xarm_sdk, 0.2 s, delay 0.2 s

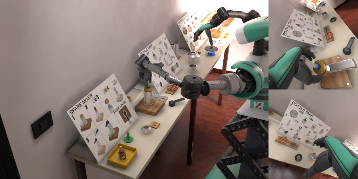R 423 -83 324, 0 0 -100, 100 0 0, 96, tips 15 -12 123, 21 106 124, 4 106 125, -13 107 122, -28 104 102. L 557 332 171, 1 0 -100, -47 89 0, 56, tips 15 -11 124, 24 -83 125, 6 -82 126, -10 -40 65, -22 -40 57. Camera -382 1601 1071, 55 -66 -51, -78 -62 -3
right.set_servo_cartesian([423.2, -83.4, 323.7, -180.0, 0.0, 89.9])
right.set_gripper_position(850)
right.move_thumb(14.9, -12.0, 123.1)
right.move_index(21.1, 105.6, 124.2)
right.move_middle(3.9, 106.3, 125.3)
right.move_ring(-12.5, 106.7, 121.6)
right.move_little(-28.1, 104.4, 102.2)
left.set_servo_cartesian([556.8, 332.4, 171.3, -179.9, 0.4, -152.3])
left.set_gripper_position(498)
left.move_thumb(15.0, -11.3, 124.5)
left.move_index(23.6, -82.7, 125.5)
left.move_middle(6.5, -82.3, 125.6)
left.move_ring(-9.8, -39.8, 64.9)
left.move_little(-21.7, -39.6, 56.9)

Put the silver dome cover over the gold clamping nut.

right.set_servo_cartesian([423.0, -83.7, 323.8, -180.0, 0.0, 89.8])
left.set_servo_cartesian([530.8, 371.4, 219.2, -179.8, 0.4, -147.6])
left.set_gripper_position(567)
left.move_thumb(15.0, -7.8, 124.5)
left.move_index(23.6, -85.7, 125.5)
left.move_middle(6.5, -85.8, 125.6)
left.move_ring(-9.9, -40.6, 65.0)
left.move_little(-21.7, -39.6, 59.1)
